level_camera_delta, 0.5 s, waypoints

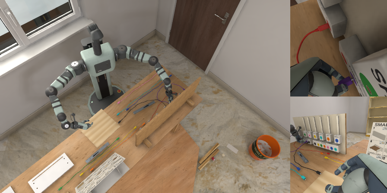R -383 1691 667, 44 62 65, 83 -1 -55, 15, tips 13 20 104, 13 59 105, 5 37 62, -8 34 55. L 329 1840 930, -7 66 -75, -44 -70 -57, 0, tips 10 -30 104, 13 -49 106, 5 -38 53, -9 -36 47. Base. Camera 1892, 4 88 48, 100 -5 0

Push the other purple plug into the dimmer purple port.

R501500499500500500501t500500500i500500500m500499500r500500500 L507494486499500499499t506472485i507532481m500500501r500500500 B500500500
